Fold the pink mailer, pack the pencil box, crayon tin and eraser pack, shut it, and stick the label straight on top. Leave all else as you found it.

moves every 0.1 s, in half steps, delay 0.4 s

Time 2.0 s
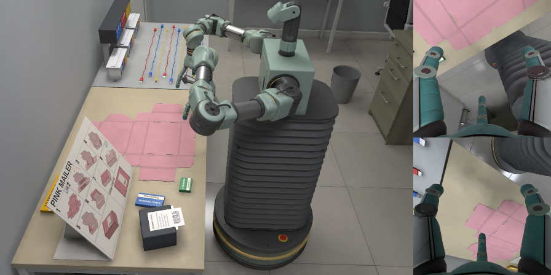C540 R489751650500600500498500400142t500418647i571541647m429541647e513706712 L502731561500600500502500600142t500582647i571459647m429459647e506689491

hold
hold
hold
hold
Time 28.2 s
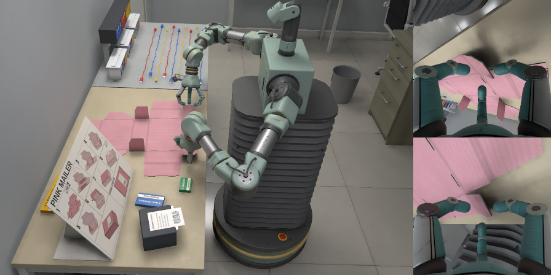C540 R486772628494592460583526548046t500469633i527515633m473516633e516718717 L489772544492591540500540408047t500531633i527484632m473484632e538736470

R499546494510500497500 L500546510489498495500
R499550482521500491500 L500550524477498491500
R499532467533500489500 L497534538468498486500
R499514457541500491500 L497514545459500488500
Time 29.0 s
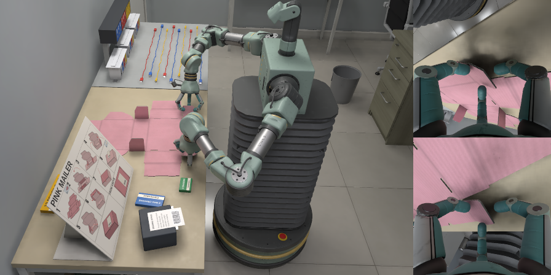C540 R486779626498595470584518551047t500469633i527516633m473515633e511720710 L489779547495595530502530405047t500531633i527484632m473484632e532738474

R505486469 L502484531e455472539
R504478474 L502476528e470474525
R505474476499498502500 L501474526503500500500e479476515
R502470477486500499500 L501472526514500501500
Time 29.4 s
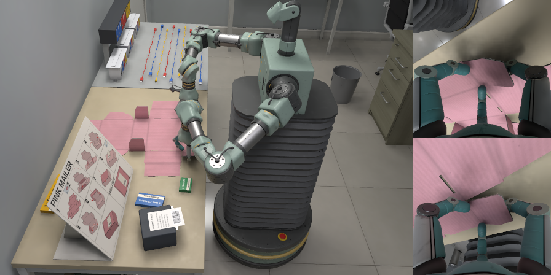C540 R486781619501600496585502553047t500469633i527516633m473515633e497713689 L488781554500600504503504400047t500532633i527484632m473484632e513734489

R503468475471500499500 L501470526529500501500t500499499
R503468475460500501500 L501468526539500504500
R503470475455498504500i498499499 L502468528545502506500
R504474474454498509500 L502472528546502511500
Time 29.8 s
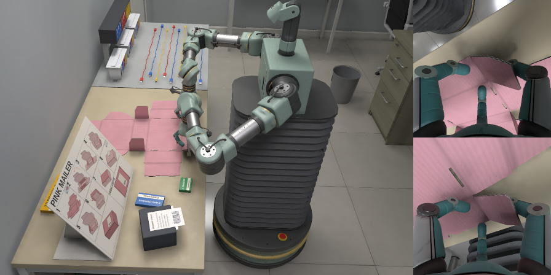C540 R486778615500600500585500553047t500469633i528516633m473515633e495711685 L488778558500600500504500400048t500532633i527484632m473484632e509730492

R504476471452498512500 L502476531545502516500
R505482469452498515500i497498499 L504484532545502520500
R506490467454496516500 L504490535545504520500
R508502461459496515500 L505500541539504518500t500498499
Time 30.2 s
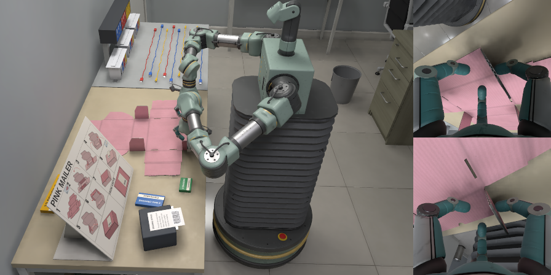C540 R486773611500598482585510552048t500469633i529517633m473515633e498714691 L488774563498598519504519402048t500532633i527484632m473484632e514734489

R508510454467496511500 L503510547532502514500
R505520452480498508500 L502520548519502509500
R503526458 L500526544t500499500
R502526470 L499524532t500500501
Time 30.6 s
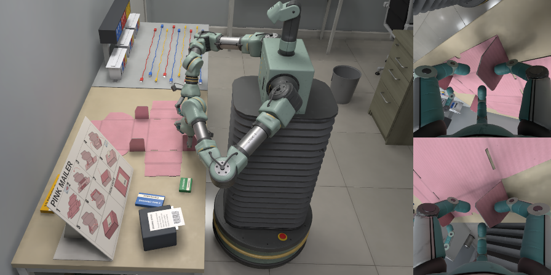C540 R486770605493590457582530548047t500469633i528516633m473515633e504723699 L488770568490590543499543410048t500532632i527484632m473484632e523742484

R503520482 L502520521
R504512491i501500500
Ri501501500
L502504504t500501501
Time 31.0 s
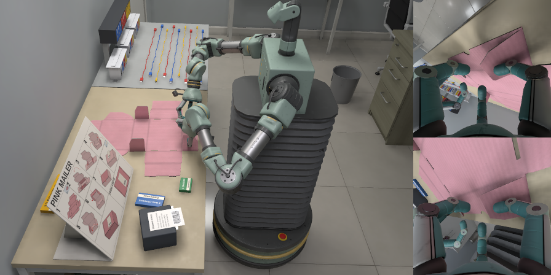C540 R487773597489582444580541545045t500469633i526515632m473515633e506732699 L488773576485582555495555417047t500530631i527484632m473484632e527751486

Ri501501501
Ri501502501
L502502504503500500500t500501502
Ri501502501
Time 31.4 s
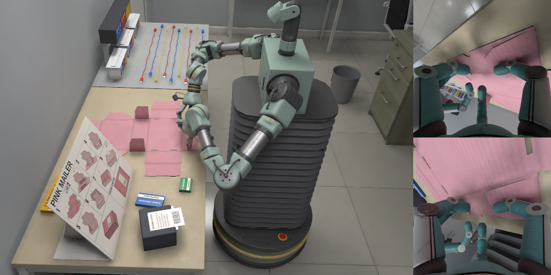C540 R487775595489582444580541545046t500469633i526514632m473515633e506734696 L488775578485582555494555416047t500531632i527484632m473484632e526752488

hold
R501482516e501480516 L502486487501500498500t500501501
R498450543501500498500i501502502e506456536 L503452462500500497500
R493420571508502496500 L495416442489500495500
R488402588517502493500i501501501 L486388438475500490500
R481406595530502490500 L471390454461510492500t500500499
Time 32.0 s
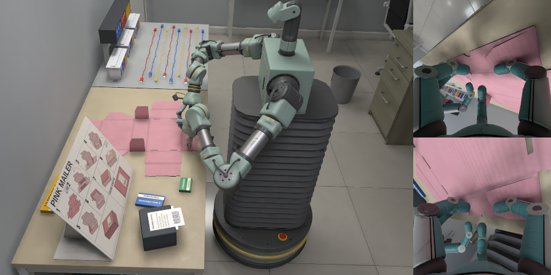C540 R487775595489582444580541545046t500469633i527515632m473515633e506734696 L488775578485582555494555416047t500531634i527484632m473484632e526752488

R468422603534502487500i500499499 L459414478456530500500
R456448609535504486500 L454446499456552513500
R445478613531502488500 L453476513462566522500t500500499
R438502613526502492500 L455492522467572525500
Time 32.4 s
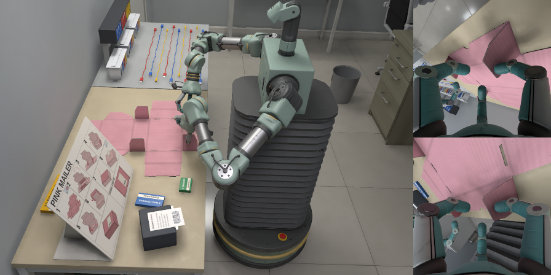C540 R486764606490585449581536546047t500469633i528517634m473515633e507724703 L486763570488587548496548412048t500532634i527484632m473484632e523743484

R433518612522500494500 L457500525468576526500
R432530607519502494500 L457502525470576528500
R433544602519500494500 L457502525470576528500
R438566586515500496500 L457504525471576526500
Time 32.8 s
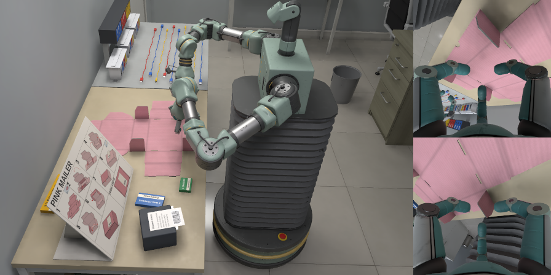C540 R478757624497594466584521550047t500469633i528516633m473515633e507709708 L479755569492595529469525409048t500532633i527484632m473484632e509724490

R447590563 L457506525471576526500
R463590537 L460524525471576523500
R481562516 L462552525469576522500
L468580526469572519500
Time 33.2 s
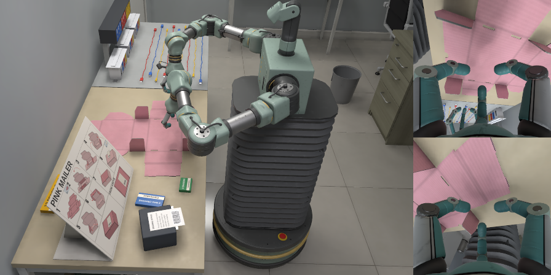C540 R467762642500597476585513552047t500469633i528516633m473515633e510706711 L471755572488598516430503428048t500532633i527484632m473484632e502715497

L474600526468566516500
L483592520475550511500
R503496500 L489566512483532507500
L496534505492516504500
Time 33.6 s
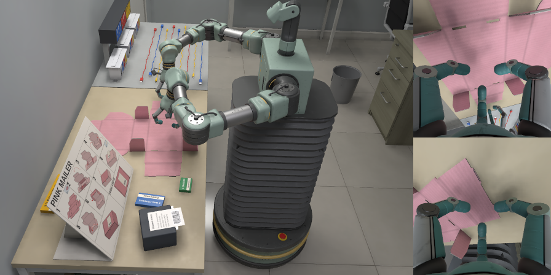C540 R461775648501598479585511552047t500469633i528516633m473515633e510711711 L464761577480598507408483465048t500532633i527484632m473484632e497709505

hold
hold
hold
hold
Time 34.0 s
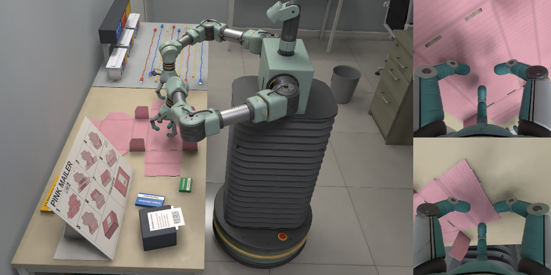C540 R461776648501598479585511552047t500469633i528516633m473515633e510712711 L460775580475597499403475495048t500532633i527484632m473484632e494713512

hold
hold
L502496497
hold
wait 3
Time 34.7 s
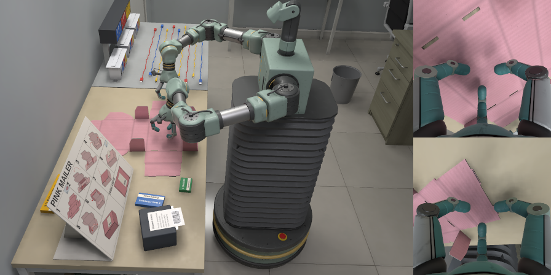C540 R461776648500598479585511552047t500469633i528516633m473515633e510712711 L460776580474597499403474497048t500532633i527484632m473484632e494714513

R502516494 L502518497
R504534488 L504536495
R504538488 L505554494500498500500
R501528488 L504552495
R502512484 L504536498
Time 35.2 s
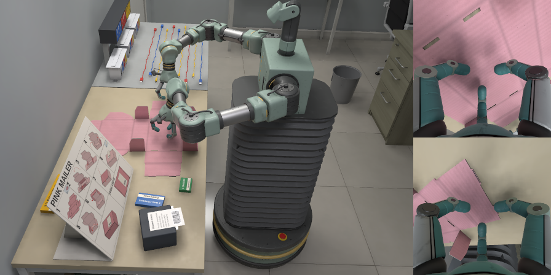C540 R461776648500598479585511552047t500469633i528516633m473515633e510712711 L460776579474597499404474497048t500532633i527484632m473484632e494714512

R502502477497500500500
R501492478488500503500 Li500498503m499498503
R499484487474500508500 Li500496504m499497504
R502480497465498511500
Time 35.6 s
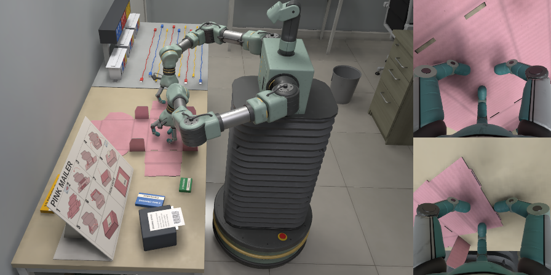C540 R461781647500598479585511552047t500469633i528516633m473515633e509715710 L461782579474597499404474496047t500532633i527485631m473485631e495718512

R502476501461498513500i496497499 Li499495505m499496505
R503474500466496513500i495496498 Lm498495505
R501472496473498510500i494496498 Li499494506m498495506
R502462487i493495498 Lm497495506
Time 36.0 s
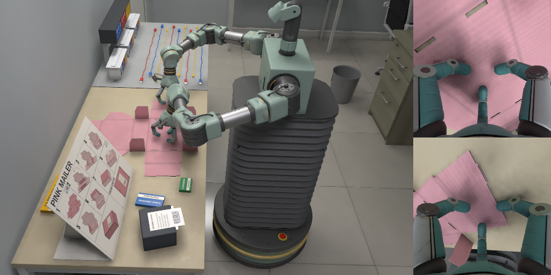C540 R461780644498596472584517551049t500469633i531519634m473515633e510717710 L461782579474597499403474496046t500532632i528487630m474487630e495718512

R502452477490498503500 Li498494506m497495506
R501442461493498503500i492494497 Li498493505m496494505
R503440448490498503500i491493497 Li498493505m496494505
R504448434i490492497 Li498493505m495494505
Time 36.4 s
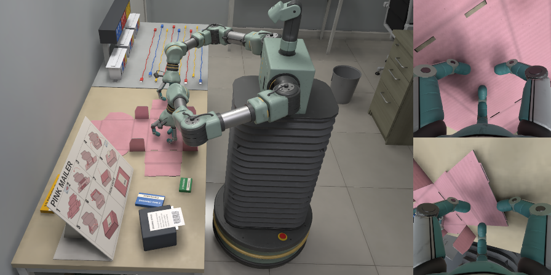C540 R461776644492589455582531548050t500469633i531519634m473515633e517720717 L461782579474597499403474496046t500532632i528486631m474486631e495718512

R505458432i491492498 Li498493505
R501464464501498498500
R492462504505504496500i499497502 Li499492505
R451464516515530493500i502500503 Lm496494506
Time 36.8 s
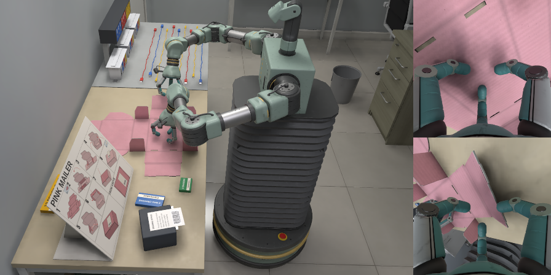C540 R461767640491587452581535547048t500469633i529518631m473515633e517718718 L461782579474597499403474496046t500532632i528485632m474485632e495718512

R406470501521560488500i505504503 Li500492506m496494506
R370478475527582487500
R355482461529592487500i504504501
R358488454529596494500 Li500492505
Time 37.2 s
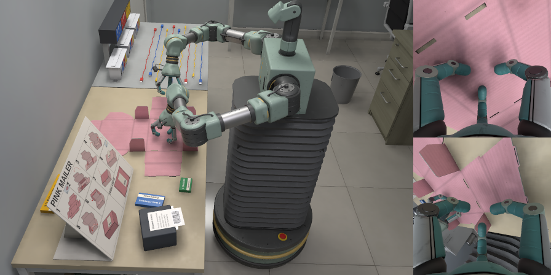C540 R461761635491588452582533547042t500469633i522511630m473515633e514715714 L460781579474597499403474496047t500532632i526485632m473484632e495718512

R363494450529596501500 Lm495494505
R374512446526596512500 Li501492505
R388532443524588518500
R424570455519566519500
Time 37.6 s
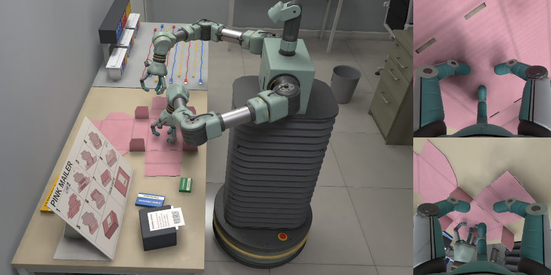C540 R441758633482594471597522511046t500469633i527515633m473515633e503708702 L460781579474597499403474496047t500532632i527485632m473484632e495718512

R460598473511538513500 Lm494494505
R489592492 Li502492505
R498560499
R500524500500502503500
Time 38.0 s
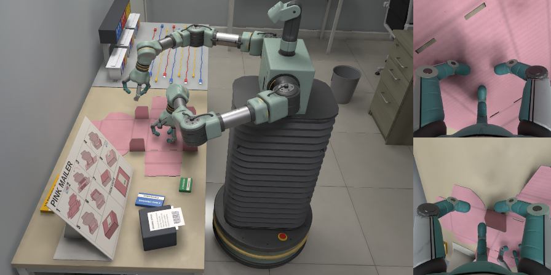C540 R420760625469595498589528464047t500469633i527516633m473515633e492704675 L460781579474597499403474496047t500532632i527485632m473484632e495718512

Li503492505
hold
Lm494494506
R502500501
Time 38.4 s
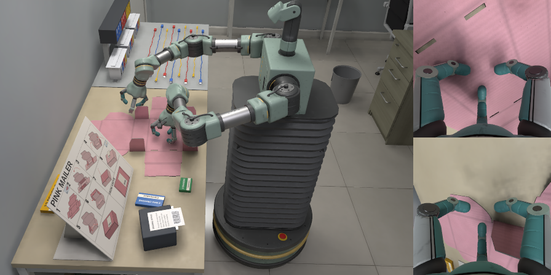C540 R417774623466594505584533456047t500469633i527516633m473515633e491712666 L460781579474597499403474496047t500532632i526484632m473484632e495718512

Li504492505
R509502501
R522504504498498499500
R532498504500498497500
R538484505500498493500 Lm493495506
R539468504501500491500
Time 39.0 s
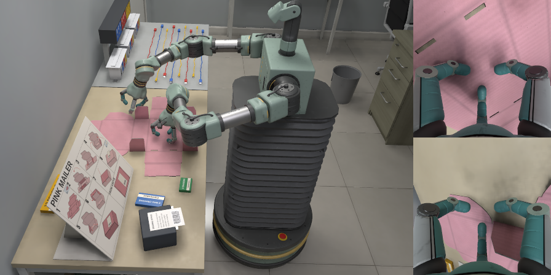C540 R417774623465594505583533455047t500469633i527516633m473515633e491713665 L460781579474597499403474496047t500532632i527484632m473484632e495718512

R545460503501500488500m501502500 Li504491506
R553460502501500486500
R560466502501500486500m502504499
R566472501501500486500m502504499 Li505491506m492495506
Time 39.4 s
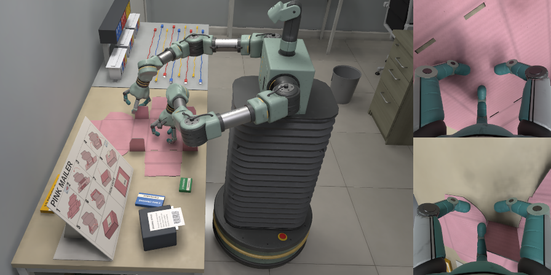C540 R421774624466594505584533456047t500469633i527516633m472514633e491712669 L460781579474597499403474496047t500532632i527484632m473484632e495718512

R570482502501500486500
R570492502501500486500
R569502503501500486500m503506500
R568510502501498488500m503507501
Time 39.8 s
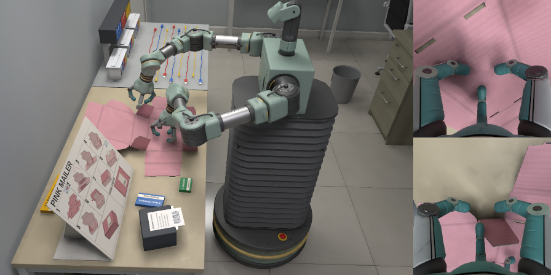C540 R428768624472596506585527455047t500469633i527516633m470512633e492707673 L460781579474597499403474496047t500532632i527484632m473484632e495718512

R562518503
R554522504m503508501 Lm491495506
R542524503m503508501 Li506491506
R530520502m502507501
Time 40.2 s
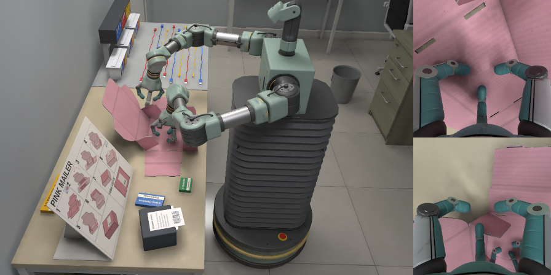C540 R440765624480598506587520454046t500469633i527516633m471511631e493704679 L460781579474597499403474496047t500532632i527484632m473484632e495718512

Rm501505502
R498506499m499505503
R475490497
R451480496m497505503 Lm490494506
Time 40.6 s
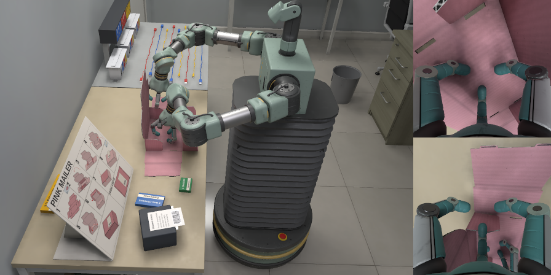C540 R448767625482598505587519455046t500469633i527516633m474517631e494705682 L460781579474597499403474496047t500532632i527484632m473484632e495718512

R431472497503500502500m498504502
R419476496503500507500m497500502 Li507490506
R411484497502500511500m498498501
R435480497503488510500m498497501
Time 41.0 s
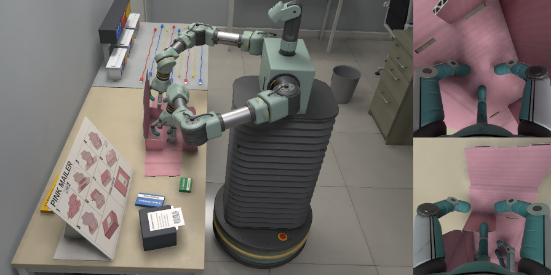C540 R449767625482598505587518455046t500469633i527516633m476520632e494705683 L460781579474597499404474496047t500532632i527485632m473484632e495718512

R480460500504470505500m500498500
R533450502507446497500m500496499 Lm489495506
R572462506507426493500 Lm489495506
R593484508511414488500
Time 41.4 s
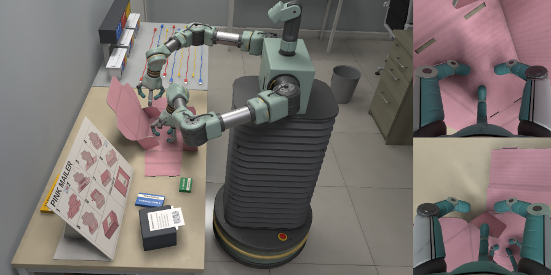C540 R437763624480598505587520455049t500469633i527516633m473521634e492703676 L460781579474597499403474496047t500532632i527484632m473484632e495718512

R600500508512406487500
R601502507512404487500 Li508490506
R604504504512404487500
R605502505512404487500
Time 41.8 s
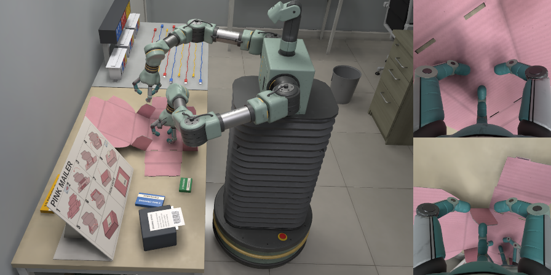C540 R438757624478598503595522478047t500469633i527516633m472517634e493698678 L460781579474597499403474496047t500532632i527484632m473484632e495718512

R604504506512404487500 Lm488495506
R604504506511404485500 Li508490507
R602504505512406484500 Li509490507
R602502505513406485500
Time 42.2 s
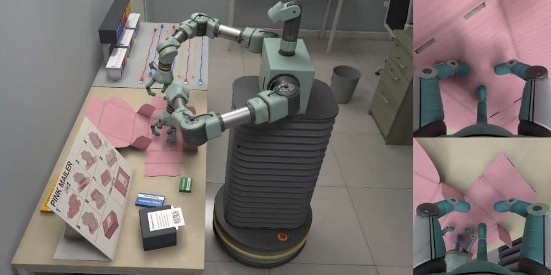C540 R455757625484599500594515531047t500469633i527516633m472516633e497694687 L460781579474597499403474496047t500532632i527484632m473484632e495718512

R602502505512404487500
R604510504512406487500
R608526504511408485500
R596552503508426489500
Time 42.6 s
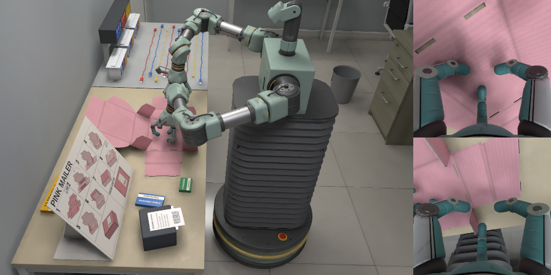C540 R474758626493600500559504581047t500469633i527516633m472516633e499690692 L460781579474597499403474496047t500532632i527484632m473484632e495718512

R572586503506454492500 Lm487495506
R543592502502480497500 Li510489507
R522572501
R509538501
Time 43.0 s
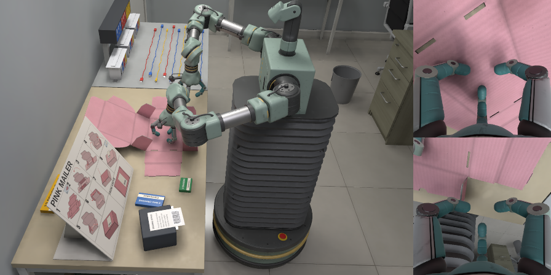C540 R492761627498600505510495599047t500469633i527516633m472516633e500688692 L460781579474597499403474496047t500532632i527484632m473484632e495718512

hold
hold
Li511489507
R500498500
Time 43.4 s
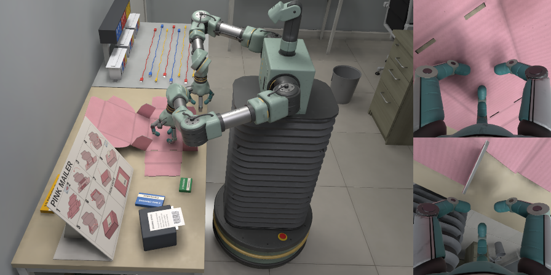C540 R499773627500600507495493600047t500469633i527516633m472516633e498695691 L460781579474597499403474496047t500532632i527484632m473484632e495718512

hold
R498498499
R486498495 Lm486494507
R473496493500502500500
R464486491 Li512489507
R462474495
R458464497
